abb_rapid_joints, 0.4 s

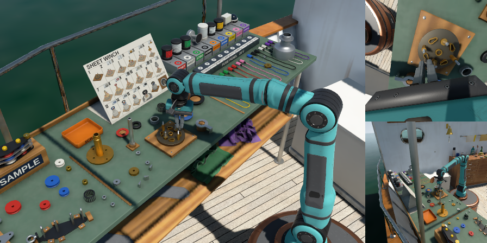R joints -26 4 97 0 79 70, 634 282 91, 0 0 -100, 69 72 0, 7. Base. Camera -420 991 1168, 63 -44 -64, -57 -82 0
MoveAbsJ [-26.1,4.2,97.0,0.1,78.7,69.8], vmax, fine, tool0;
g_MoveTo 7.2;
Set_base [0.0,0.0,0.0];

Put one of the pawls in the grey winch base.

MoveAbsJ [-26.2,4.3,98.0,0.1,77.6,70.0], vmax, fine, tool0;
g_MoveTo 6.8;
